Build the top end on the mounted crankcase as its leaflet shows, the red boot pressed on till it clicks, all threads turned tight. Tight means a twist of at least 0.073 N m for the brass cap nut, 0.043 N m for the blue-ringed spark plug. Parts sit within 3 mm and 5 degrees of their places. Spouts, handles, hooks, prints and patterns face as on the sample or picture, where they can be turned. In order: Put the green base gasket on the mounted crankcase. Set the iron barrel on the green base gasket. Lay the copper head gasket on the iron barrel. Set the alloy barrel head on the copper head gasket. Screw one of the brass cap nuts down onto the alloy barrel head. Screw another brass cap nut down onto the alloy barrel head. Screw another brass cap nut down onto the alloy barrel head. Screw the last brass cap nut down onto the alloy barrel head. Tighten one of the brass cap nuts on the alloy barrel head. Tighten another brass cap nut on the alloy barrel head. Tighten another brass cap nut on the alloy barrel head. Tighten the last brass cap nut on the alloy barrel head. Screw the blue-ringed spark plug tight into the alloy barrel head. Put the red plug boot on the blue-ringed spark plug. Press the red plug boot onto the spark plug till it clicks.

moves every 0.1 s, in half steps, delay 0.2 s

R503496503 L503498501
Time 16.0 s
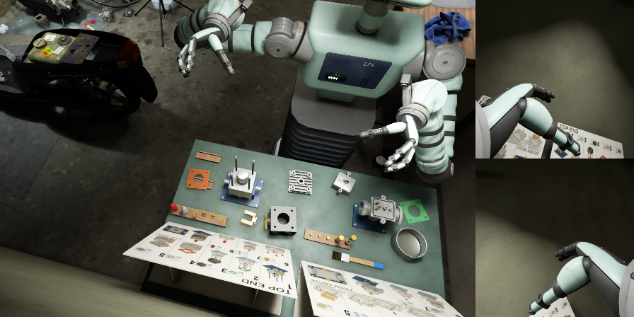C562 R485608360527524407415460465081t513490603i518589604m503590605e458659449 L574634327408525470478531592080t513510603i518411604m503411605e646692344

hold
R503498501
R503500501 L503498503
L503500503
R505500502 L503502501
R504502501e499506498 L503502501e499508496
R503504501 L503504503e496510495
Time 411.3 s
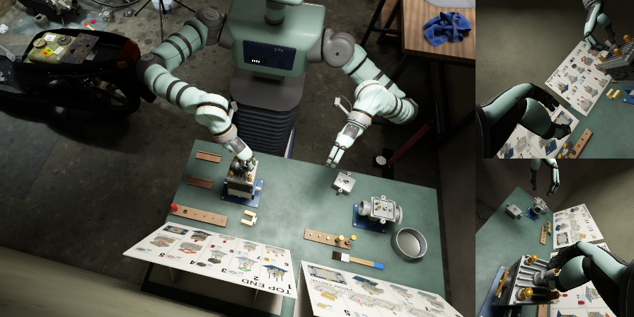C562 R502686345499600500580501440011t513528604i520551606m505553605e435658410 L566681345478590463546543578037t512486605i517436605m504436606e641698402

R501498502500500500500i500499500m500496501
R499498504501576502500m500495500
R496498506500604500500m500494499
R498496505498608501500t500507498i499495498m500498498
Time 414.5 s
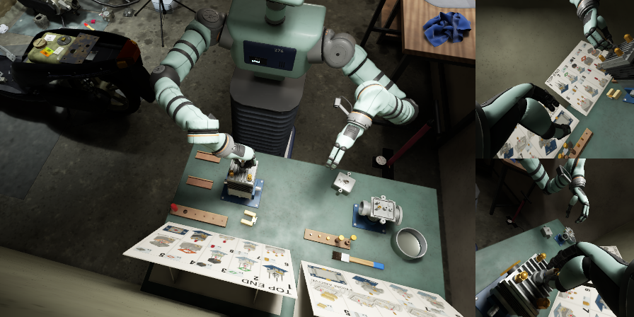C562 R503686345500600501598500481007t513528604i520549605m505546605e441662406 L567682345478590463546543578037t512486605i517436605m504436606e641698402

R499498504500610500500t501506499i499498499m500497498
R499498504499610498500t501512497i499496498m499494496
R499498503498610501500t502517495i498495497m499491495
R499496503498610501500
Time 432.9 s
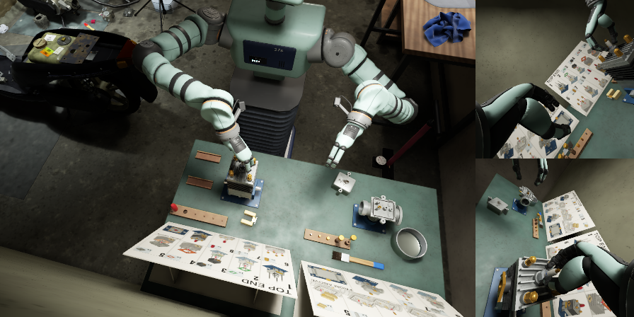C562 R502687345499600500558500419014t513526604i520553605m505552605e433650413 L566681345478590463546543578037t512486605i517436605m504436606e641698402

R501498504501424497500t500503500i500495500m500495500
R501498502500510500500t500505500i500495500m500495500
R497498503499582503500t500501500i500494500m500495500e449470530
R496496506498606501500t500507498i499498499m500499499
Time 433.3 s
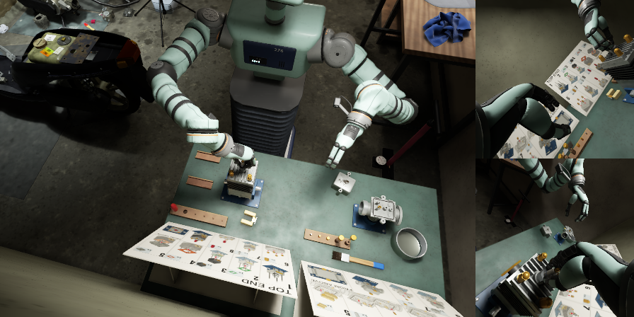C562 R502687345501600500599500490006t513529605i520548606m505546605e442660406 L567681345478590463546543578037t512486605i517436605m504436606e641698402

R498498505497608499500t502512495i498495497m500497497
R499500503499610498500t503517494i497493496m499493495
R501498502499608498500
R501496504500608500500i498492496m499492496
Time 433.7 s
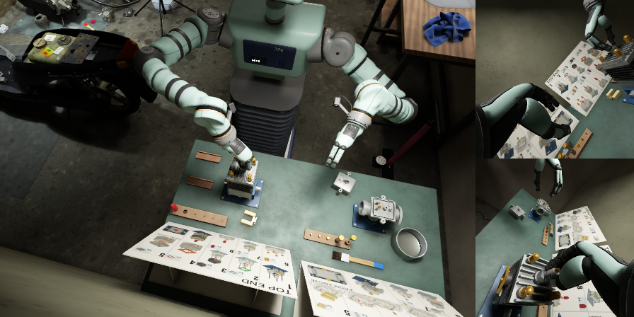C562 R502687345499600500569501428003t512530604i520546606m505545605e434650413 L566681345478590463546543578037t512486605i517436605m504436606e641698402

R501496502498610501500i499491497m500493497
R500496500499610503500
R500496500499610503500
R500498500499610503500
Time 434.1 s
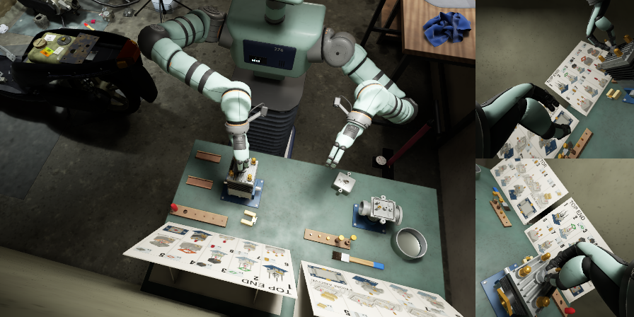C562 R502687346501600501493501400001t512531604i520547605m505543604e444633414 L566681345478590463546543578037t512486605i517436605m504436606e640698402

R500498500499610503500
R500496500498610501500
R500496500498592501500
R500496500498550501500
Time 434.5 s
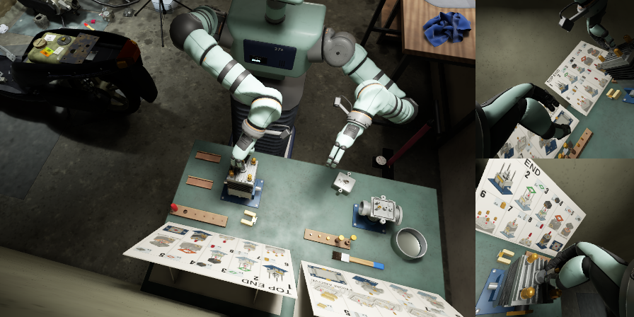C562 R502687346500600501422500438001t512531604i521545605m505543605e469626412 L567681345478590463546543578037t512486605i517436605m504436606e640698402

hold
Rt504516494
hold
R499498503500500500500
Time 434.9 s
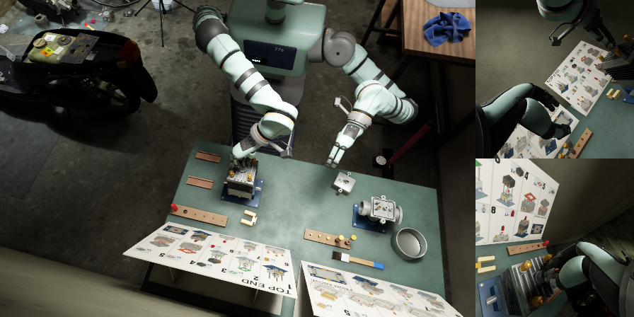C562 R502687346500600500403500476001t512531604i521545605m505544605e482628411 L566681345478590463546543578037t512486605i517436605m504436606e640698401

hold
hold
hold
hold
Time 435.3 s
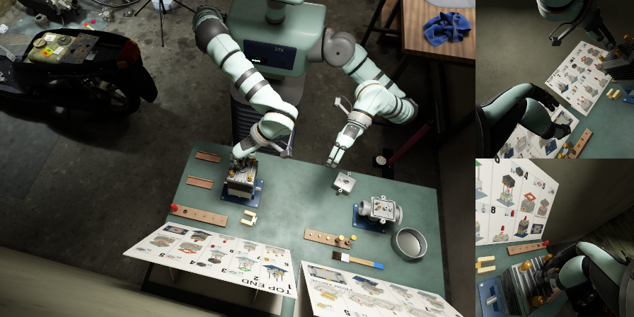C562 R502687346500600500403500476001t512531604i521546605m505544605e482628411 L567681345478590463546543578037t512486605i517436605m504436606e640698402

Rt505516494i497492496
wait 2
Rt504513495i498493497m499495497
Rt501505498i499497499m500498499
Rt499499500i501500500m500501500
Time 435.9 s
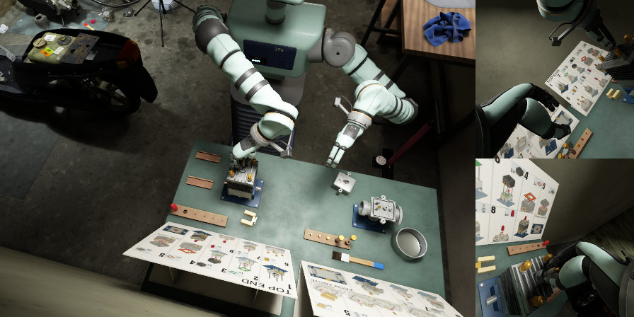C562 R502687346500600500403500476001t513531604i520546605m505543605e482628411 L567681345478590463546543578037t512486605i517436605m504436606e640698402

R497496503t499499500i500501500m500502500
Rt500498500i500502500m500502500
Rt500498500i500502500m500503500
Rt500495500i500505500m500507500
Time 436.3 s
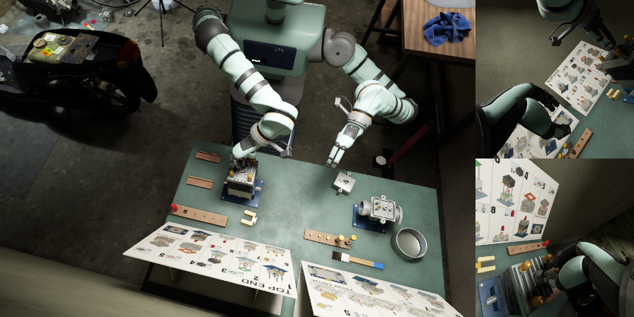C562 R502687346500600500403500476005t513529605i521548606m505545605e482628411 L567681345478590463546543578037t512486605i517436605m504436606e640698402

Rt500494500i500506500m501512500
Rt500496500m500509500
Rm500504501
hold
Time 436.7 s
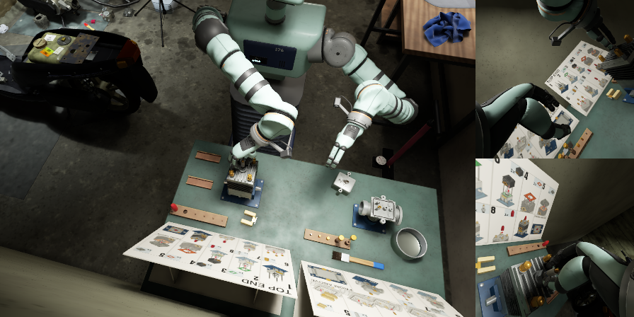C562 R502687346500600500403500476017t513524605i521553605m505553605e482628411 L567681345478590463546543578037t512486605i517436605m504436606e640698402

hold
R498498501500454500500
R498498501500408500500
R497496503500392500500
R497496503500390500500
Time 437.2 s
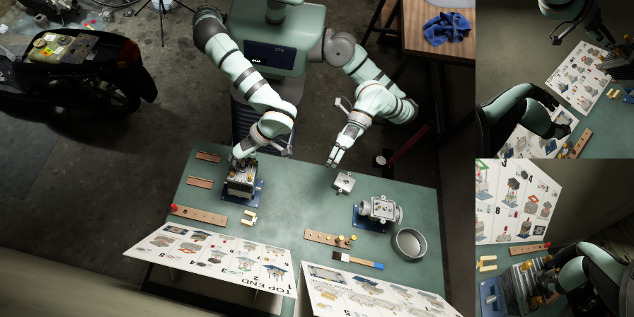C562 R502687345500600500404500471020t513523605i521555605m505555606e478627412 L567681345478590463546543578037t512486605i517436605m504436606e640698402

R499496503499392498500
R501496502499392498500t500501500
R500498500499390498500
R498498501502390499500t500503500i499498500m500498500
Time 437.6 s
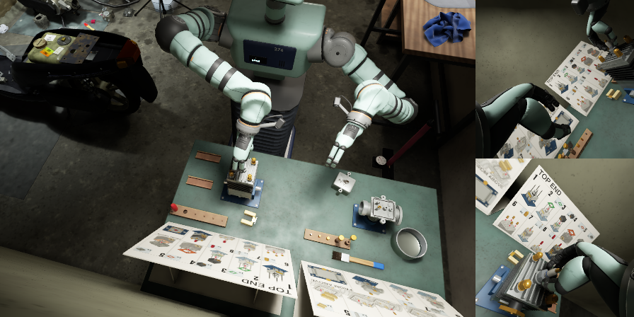C562 R502687345499600500464500407020t513523605i521555605m505555606e452629413 L566681345478590463546543578037t512486605i517436605m504436606e640698402

R497498503502392499500t500505499i499497499m500497499
R496498501499392498500t500502500i500497500m500497500
R498498501501390497500t500504500i500495500m500495500
R498498501501390497500t500503500m500495500
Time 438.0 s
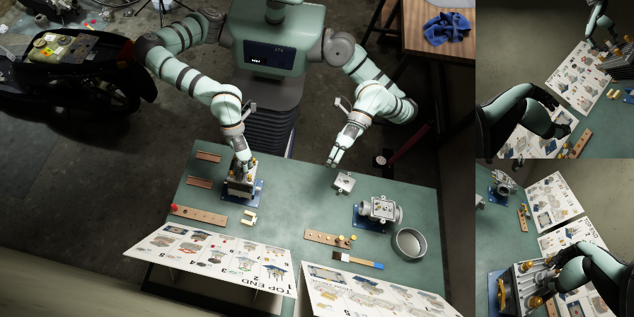C562 R503687345499600500545501411016t513525604i520553605m505554605e435644413 L566681345478590463546543578037t512486605i517436605m504436606e640698402

R499498503501392497500t500504500i500495500m500495500
R501498504499406498500t500504500i500495500m500495500
R501498502499482498500t500499500i500499500m500495500
R499498503501566502500t500501500i500499500
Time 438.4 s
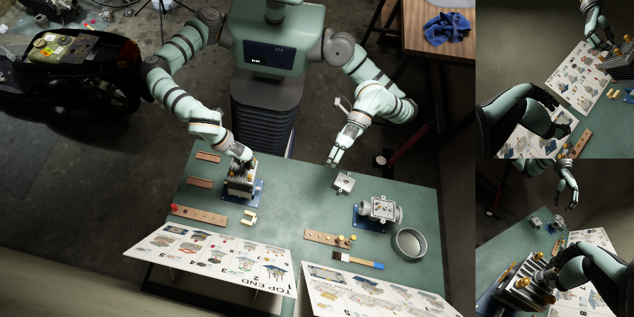C562 R502687345500600500593500463008t513528604i520549605m505549605e439658408 L566681345478590463546543578037t512486605i517436605m504436606e640698402

R498498505499602503500t500508497i499497498m500498498e447454536
R498498505498608501500t501515495i499493497m500497497
R499498504499608498500t502518494i498492497m500495496
R501496504499608498500t503516494i498492497
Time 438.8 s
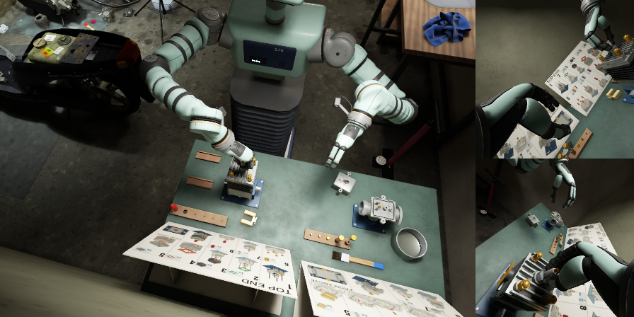C562 R502687345499600500585501448005t512529605i520547606m505544605e435655410 L566681345478590463546543578037t512486605i517436605m504436606e641698402

R503496501498608501500t504515495
R503496501498610501500t505514495i498492497m499494497
R503496501500610500500
R503496501501610502500
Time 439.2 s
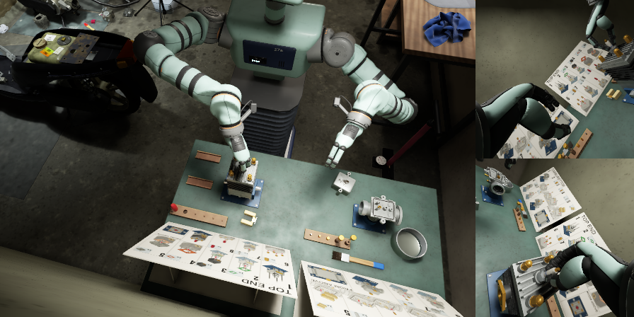C562 R502687345500600501521500402002t511531604i520546605m506544604e438638414 L566681345478590463546543578037t512486605i517436605m504436606e640698402

R502496499499610503500
R502496499499610503500t506515494m500495498
R500496500499610503500
R500496500499604503500
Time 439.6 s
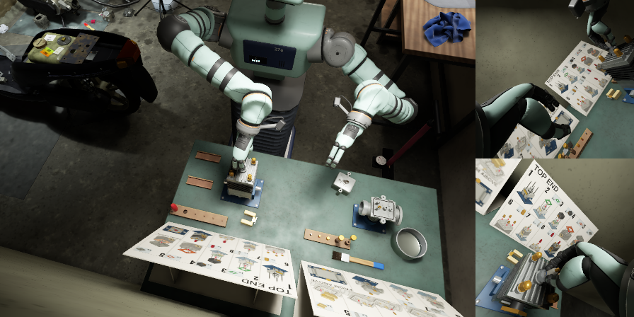C562 R502687345501600501441501419001t510531604i520545605m505544604e460627413 L566681345478590463546543578037t512486605i517436605m504436606e640698402

R502494499499564503500t509515495
R500494500500522500500
Rt512514495
Rm499491495
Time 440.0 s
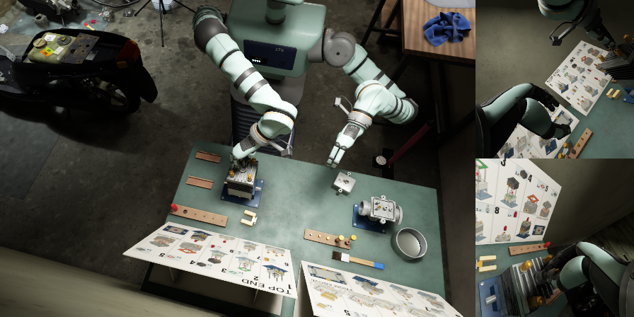C562 R502687345500600500403500474000t508532603i520545605m506545605e482628411 L567681345478590463546543578037t512486605i517436605m504436606e640698401

R499498503
Rt513515494
hold
hold
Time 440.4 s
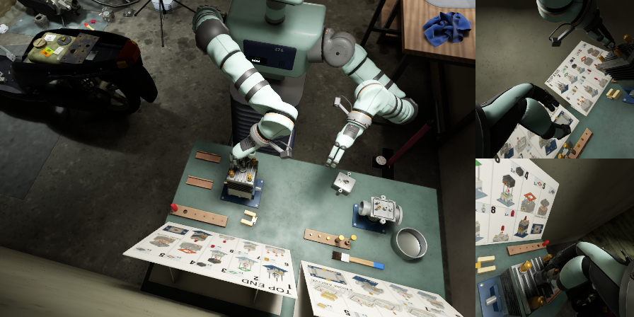C562 R502687346500600500403500476000t508532604i520545605m506545605e482629411 L567681345478590463546543578037t512486605i517436605m504436606e640698402

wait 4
Rt512515495
Rt506507498i499497499m499496498
Rt500499500i500501500m500501500
hold
Rt501498500i500502500m500502500
Rt502498500i500503500m500502500
Rt502497500i500504500m500504500
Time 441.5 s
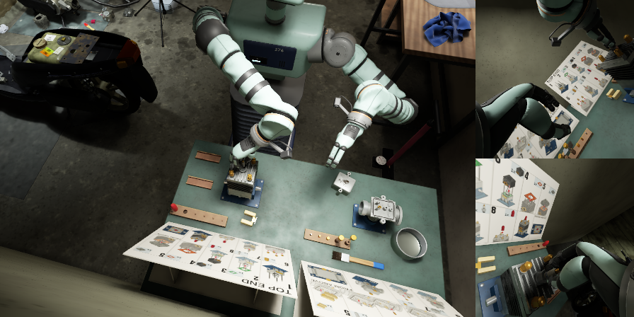C562 R502687345500600500403500476004t507530604i520546605m506546605e482629411 L567681345478590463546543578037t512486605i517436605m504436606e640698402

Rt503493500i500509500m500509500
Rt503494500i500507500
Rt503497501m500505501
hold
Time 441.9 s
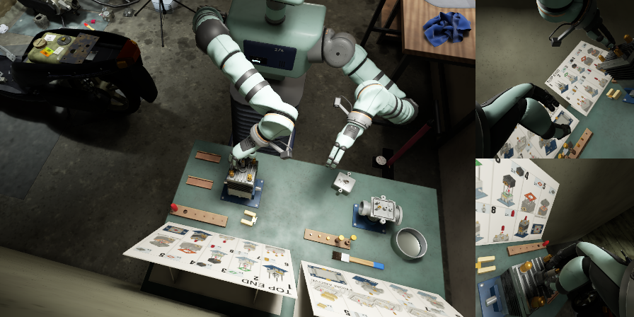C562 R502687345500600500403500476015t510525604i520552605m505553605e482629411 L567681345478590463546543578037t512486605i517436605m504436606e640698402

hold
Rt501500500m500499500
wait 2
R497496503500494500500t500499500i500501501m500501500
R499496503500464500500t500496500i500504500m500504499
R501496502500430500500
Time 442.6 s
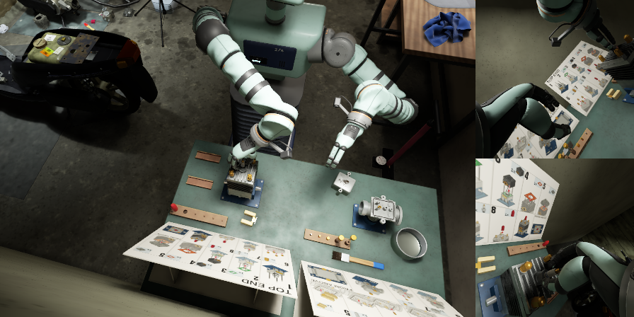C562 R502687345500600500403500476019t512524604i520555605m505555606e482629411 L567681345478590463546543578037t512486605i517436605m504436606e640698402

R499496503500416500500m500503500
R497496503499414498500i500501500
R499496503499414498500
R498496501499414498500
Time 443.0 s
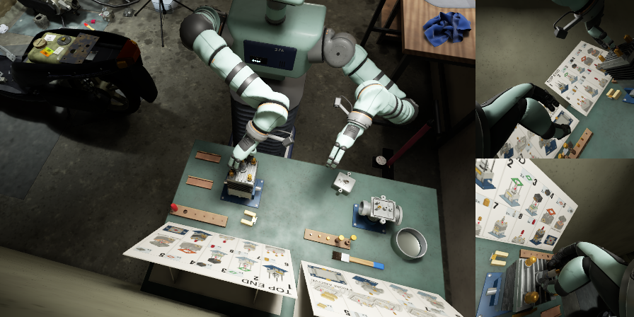C562 R503687345499600501418500443026t512520604i520558605m506558605e469626412 L567681345477590463546543578037t512486605i517436605m504436606e640698402

R498496501499414498500
R499498503499418498500
R497504503500450500500
R496510501
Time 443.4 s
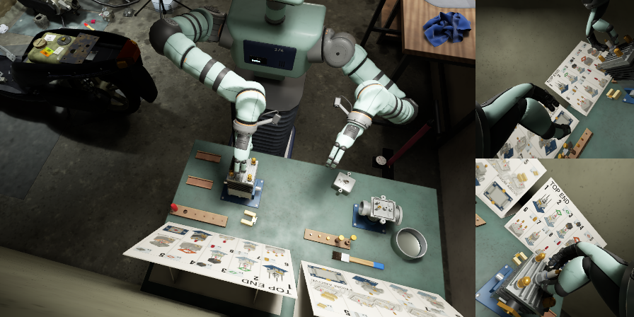C562 R503687345500600500478500402027t512520604i520559605m506559605e448631413 L567681345477590463546543578037t512486605i517436605m504436606e640698402

R501512502
R501510504
R499506503
hold
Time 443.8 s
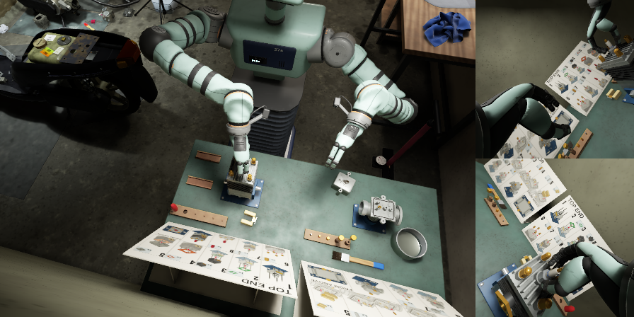C562 R502689345499600500500500400027t512520604i520559605m506559605e443636413 L567681345478590463546543578037t512486605i517436605m504436606e640698402

hold
Rt500503500i500498500m500497500
Rt500505500i500496500m500495500
Rm500495500
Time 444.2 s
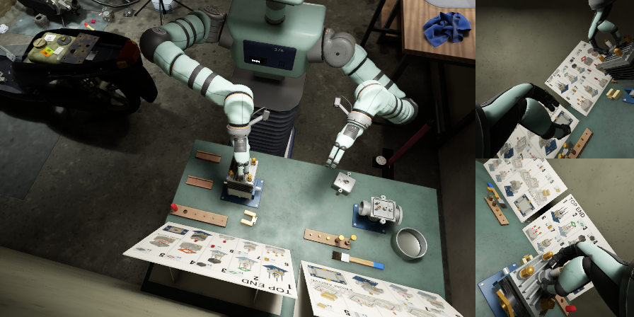C562 R502690345500600500500500400027t512520604i520559605m506559605e442637413 L566681345478590463546543578037t512486605i517436605m504436606e640698402

Rt500502500i500496500m500495500
Rt501499500i500496500m500495500
Ri500496500m500495500
Ri500496501m500500499
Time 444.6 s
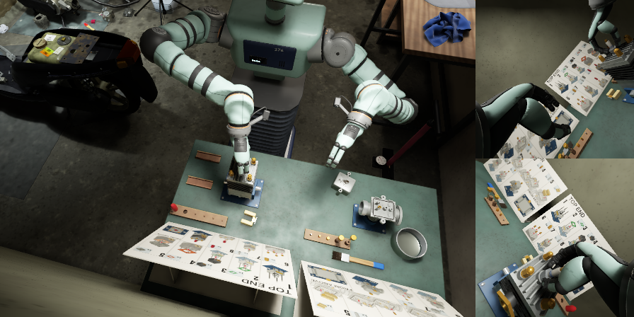C562 R502690345499600500500500400019t512523605i520555605m506554605e442637413 L567681345478590463546543578037t512486605i517436605m504436606e640698402

Ri499496500
Rt500505499i499499499m500496499
Rt501515496i498494497m499491497
Rt502520494i498491497m499489496
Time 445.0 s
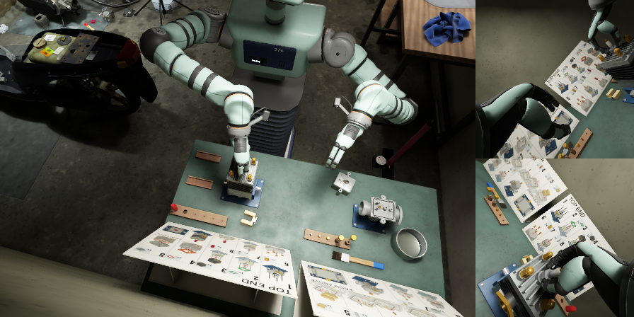C562 R502690345500600500500500400018t513521605i520551606m506553605e443637413 L567681345478590463546543578037t512486605i517436605m504436606e640698402

Ri499491497
hold
R499496503499514498500m500490496
R499496503499530498500
R499496504500536500500
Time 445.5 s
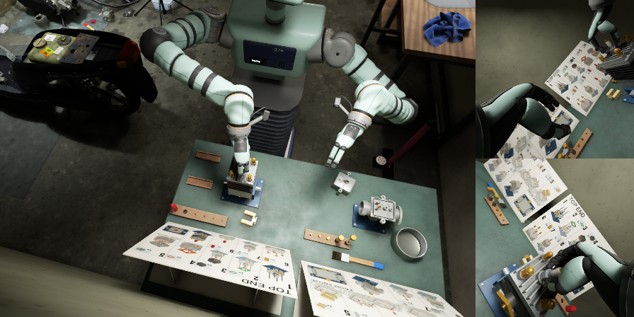C562 R502690345500600500498500400014t513524604i520550605m505551605e442637413 L567681345478590463546543578037t512486605i517436605m504436606e640698402

R499496504500538500500t503520494m499489495
R499496503500538500500t504522492i498490496m499487494
R499496503498536501500t506524491i497489496m499486493
R499496503498536501500t508525490m499485493
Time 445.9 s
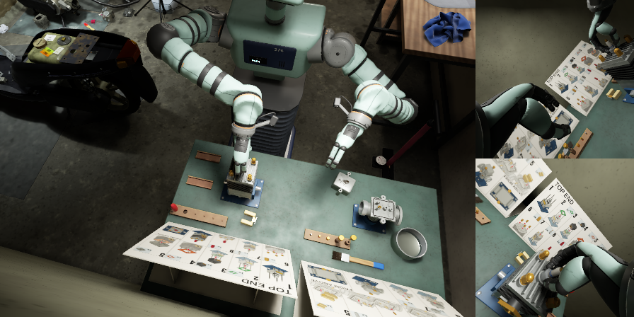C562 R502690345500600500475500403014t510524604i521550605m506551605e449633412 L567681345478590463546543578037t512486605i517436605m504436606e640698402

R499496504500534500500t506519493i498492497m498488494
R499496504500522500500t503507498i500498499m499496498
Rt501499500i501501500m499500500
Rt502498500i500502500m500501500
